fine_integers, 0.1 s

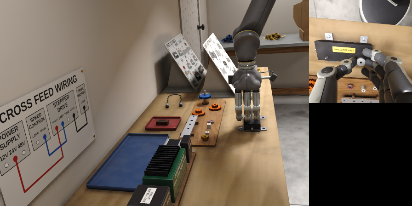R 466 -71 58, 0 0 -100, -43 90 0, 21, tips 0 -21 175, 30 14 176, 0 23 178, -30 14 176. Base. Camera -36 990 520, 64 -70 -32, -76 -64 -11
46564,-7091,5775,6948,-30634,-30,2056,0,-2135,17499,3034,1367,17629,0,2251,17791,-3034,1392,17604,0,0,0

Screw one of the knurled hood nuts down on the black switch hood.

46506,-7002,5804,-363,-31412,-32,555,0,-1315,17188,3034,1295,17630,0,1480,17583,-3034,1299,17605,4,-2,3
